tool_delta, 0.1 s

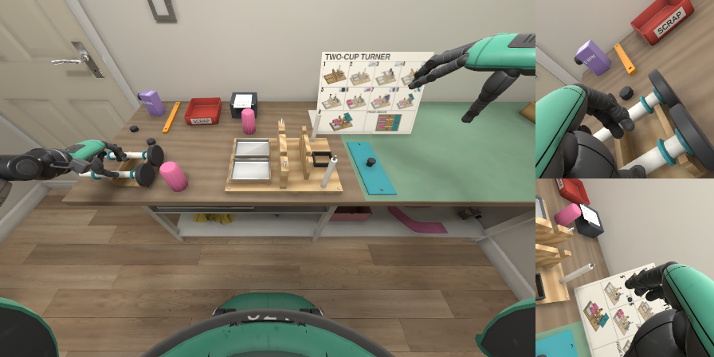R 348 181 347, 6 91 41, -69 -26 67, 96, tips 15 -12 123, 21 106 124, 4 106 125, -13 107 122, -28 104 102. L -464 409 373, 0 97 26, -1 26 -97, 37, tips 15 -21 124, 23 -73 125, 6 -73 125, -10 -40 66, -21 -39 60. Base. Head 0 46. Camera 494, 0 78 62, 100 0 0

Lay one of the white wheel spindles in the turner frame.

R500500500t500500500r500500500 L500504516499499499490t501490499i500504500m500504499r500500498l500500498 B500500500
